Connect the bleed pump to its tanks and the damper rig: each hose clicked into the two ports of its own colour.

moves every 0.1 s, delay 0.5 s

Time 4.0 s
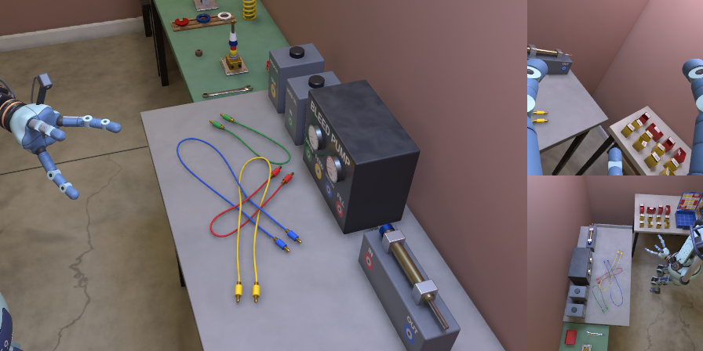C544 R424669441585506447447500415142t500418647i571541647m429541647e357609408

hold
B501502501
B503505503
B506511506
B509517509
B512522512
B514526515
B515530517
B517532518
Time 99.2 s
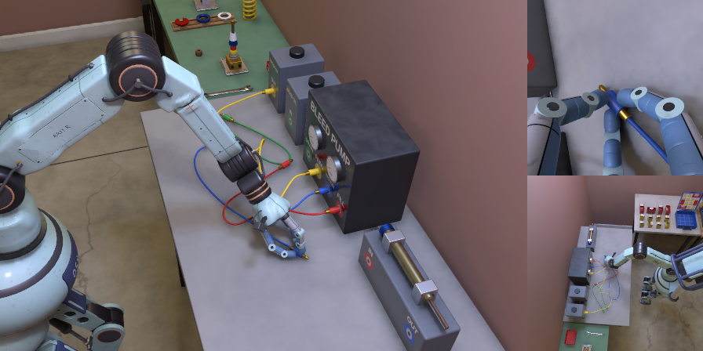C544 R525768461554571454446571545014t500483646i513503646m487504646e445649476

R503462489502491500500
R508465475502489502500
R513475462501489504500
R517485454501488504500
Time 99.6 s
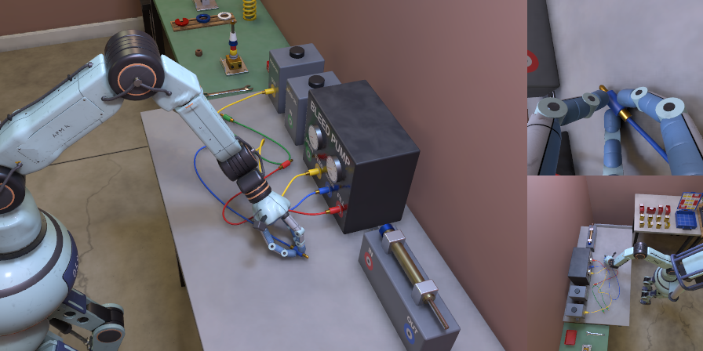C544 R525766461555570455446571545013t500484646i513504646m487504646e444648476

R517491451500486504500
R517495450499484504500
R517498451499483503500
R518499452499482502500
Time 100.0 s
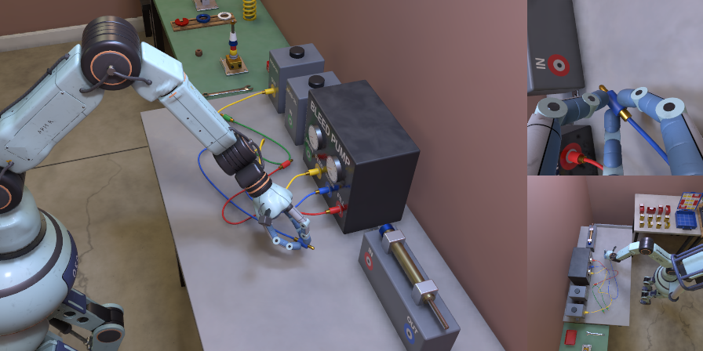C544 R528752454559573464439569540013t500484646i513504646m487504646e437638469

R518500454498481501500
R518501454497481500500
R519501455497482498500
R521501457496483497500
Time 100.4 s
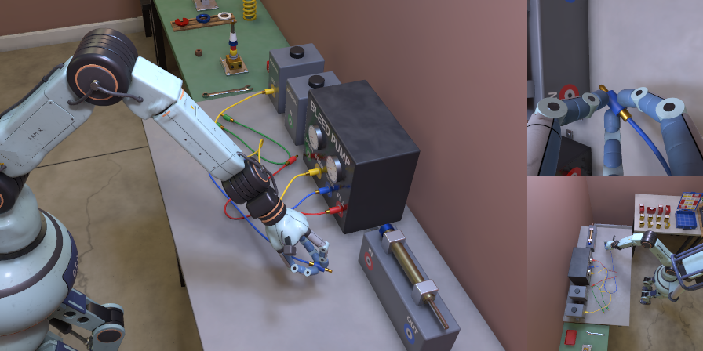C544 R535749433560577477428564525013t500484646i513504646m487504646e436636456

R523503458495483496500
R527506462495483494500
R530509470495485493500
R531511484496488494500
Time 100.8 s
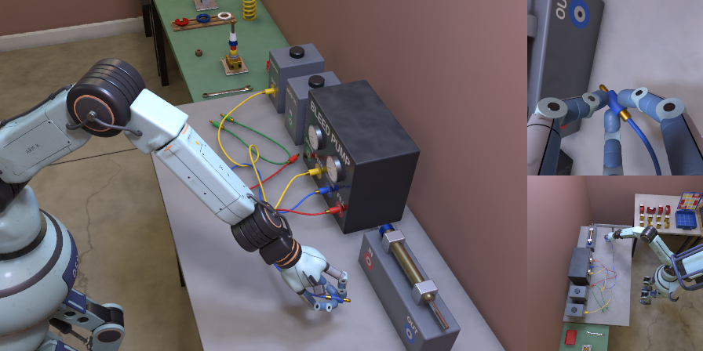C544 R542750413563577492423563502013t500484646i513504646m486504646e440641442

R529512497497491495500
R523510504498494496500
R514506504499498497500
R506502502
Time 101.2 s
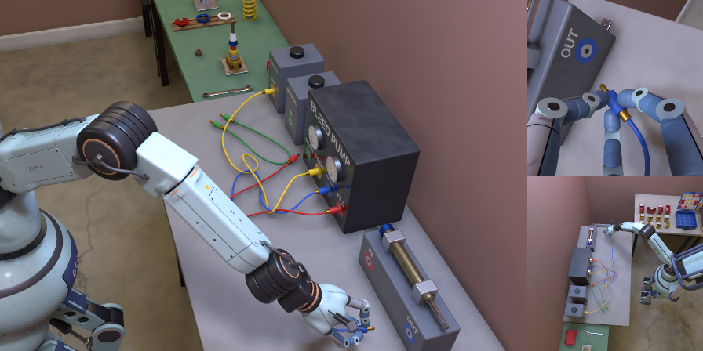C544 R552752396568573504429567479013t500484646i513504646m486504647e444653429

R502501501500500499500
hold
hold
hold
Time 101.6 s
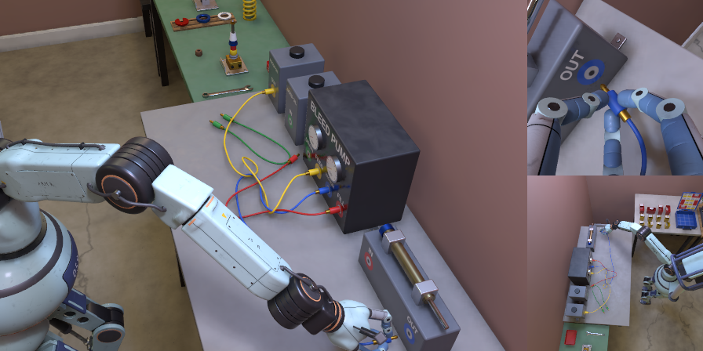C544 R563756395571569510436570468013t500484646i513505646m486504647e450668423

Rt500499501i490497497m510498498
Ri481492489m521493488
hold
Ri481494490m521495488
Rt500500499i481496490m520498489
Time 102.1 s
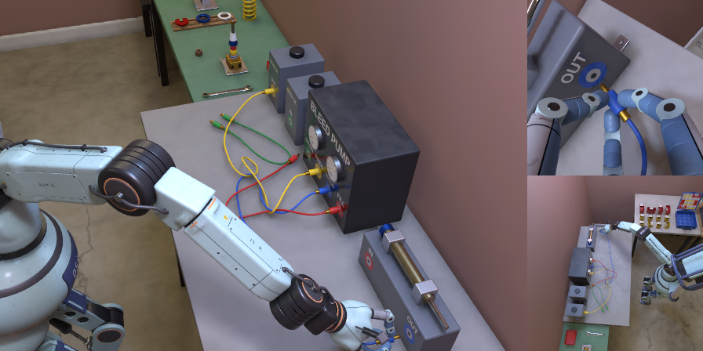C544 R564757395572569510437571468013t500484646i513505646m486504647e451669423

Rt500501499m520498490
Rt500502498
hold
hold
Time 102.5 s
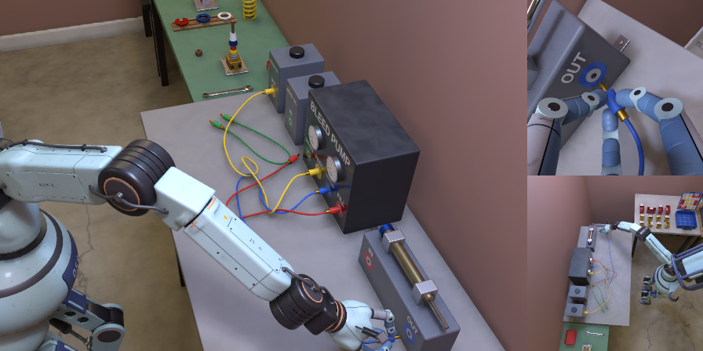C544 R564757395572568510437571468013t500482647i512502646m486501646e451669423

hold
R506501501499494502500
R511502501498489505500
R511503500498491505500
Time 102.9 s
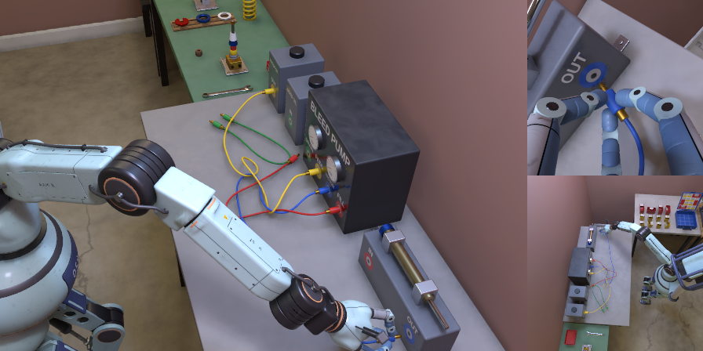C544 R564757395572568510437571468013t500482646i512502646m486501646e451669423

R509502500499495503500
R507500502500497501500
R507500502
R507500502
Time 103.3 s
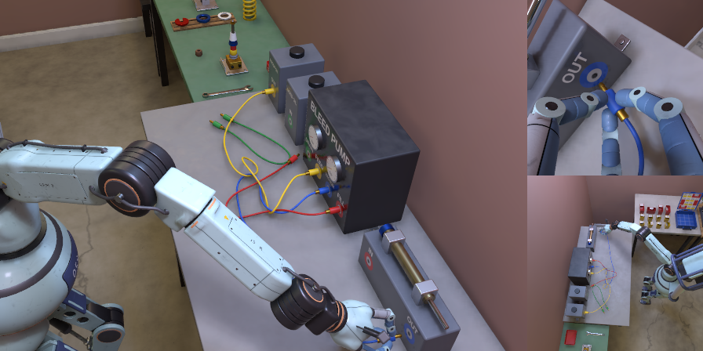C544 R565757396571569512438570465013t500483646i512502646m486501646e451671423

R507500503499500499500
R507500504493500497500
R508500505486500495500
R507500506482500494500
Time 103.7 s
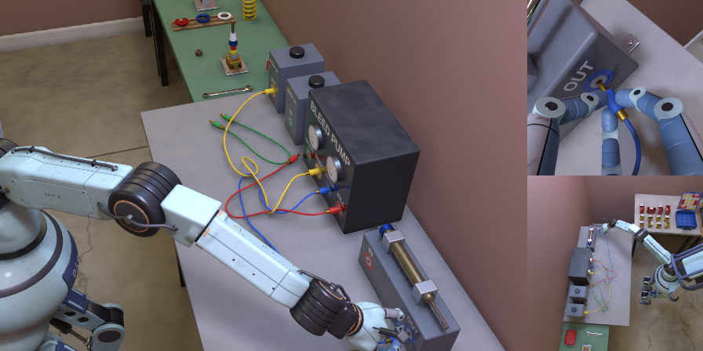C544 R569758396566573517438566458013t500483646i512502646m486501646e454681421

R504501504483501495500t500499502
R503501504489501497500t500498503
R504501502497500499500t500498503i483493490
R505501501506499502500t500498502
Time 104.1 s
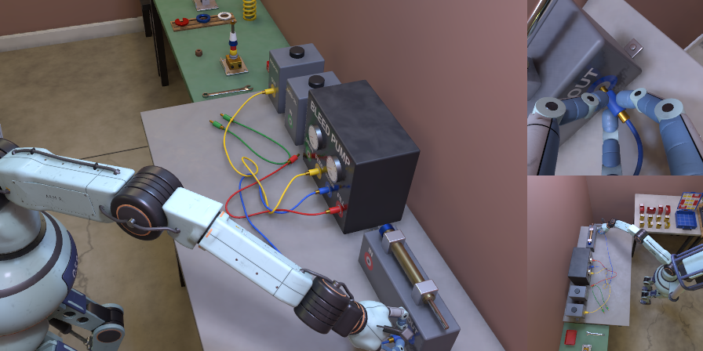C544 R571758396567573515439565456013t500484645i511504646m486502647e454682422

R505500500514500504500
R506501499517500505500t500498500
R506501499516500505500
R505501500511500503500
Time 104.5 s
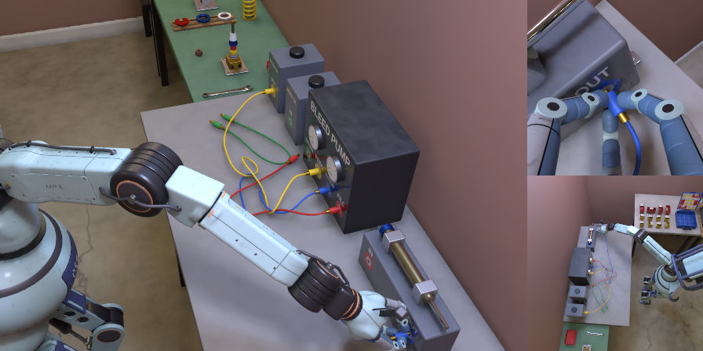C544 R572757397572570499443558442014t500483647i511505646m485502647e454674428

hold
hold
hold
R502501502t500499500i491497496m511497496
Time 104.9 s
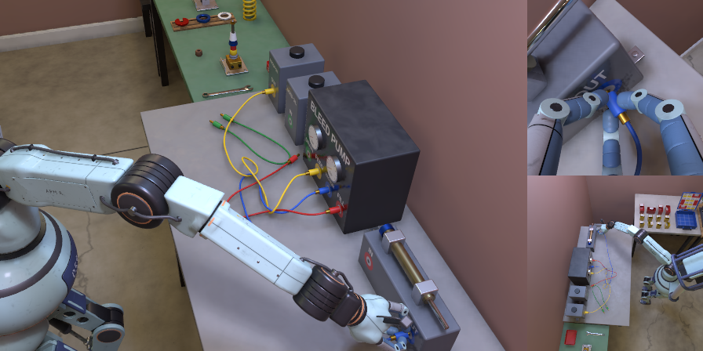C544 R572757397568572510440564452013t500483647i511505645m485503647e455681424

R501501502500500500500t500501500i499500500m501500500
R500501501t500498500i502501500m498501500
R499501501t500496500i503502500m497502500
R498501500t500495500i503502500
